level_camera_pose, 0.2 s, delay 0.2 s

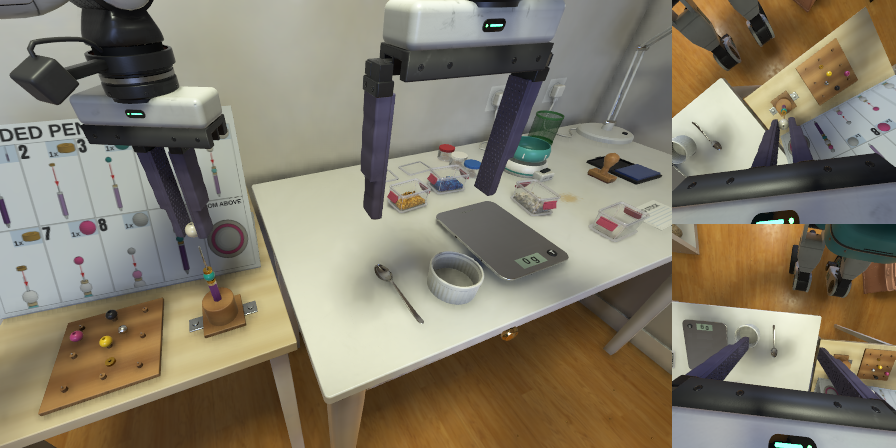R 103 174 280, 0 100 0, -95 0 -32, 128. L -186 248 316, 0 100 0, -100 0 10, 18. Base. Camera 1196, 0 61 79, 100 0 0
R526544320500600500405500468128 L454562329500600500400500510018 B500500500

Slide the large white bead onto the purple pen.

L454564329500600500400500510013
